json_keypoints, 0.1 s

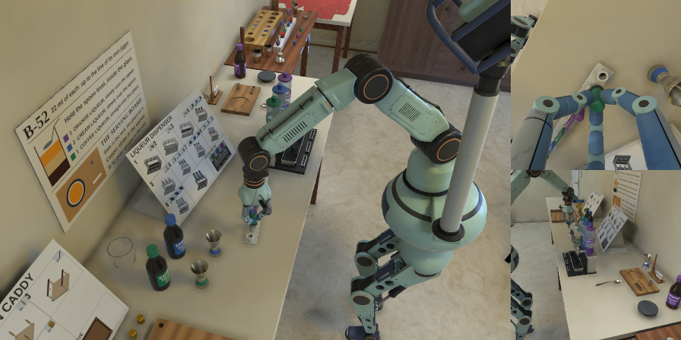R 472 311 113, 0 0 -100, 99 17 0, 11, tips 0 -11 145, 12 8 146, -12 7 146. Base. Camera 242 1126 1094, 20 -71 -68, -96 -27 0
{"arm": {"points": [472.6, 311.3, 232.8, 457.1, 308.5, 112.8, 487.2, 313.7, 112.7], "thumb": [0.0, -11.3, 145.2], "index": [12.1, 7.7, 145.8], "middle": [-12.2, 7.5, 145.5]}, "base": [0.0, 0.0, 0.000]}

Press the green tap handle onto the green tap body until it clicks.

{"arm": {"points": [453.0, 274.8, 260.9, 428.7, 272.1, 141.0, 475.9, 279.2, 140.8], "thumb": [0.0, 16.0, 125.7], "index": [-22.0, -12.6, 114.7], "middle": [21.9, -12.6, 115.4]}}
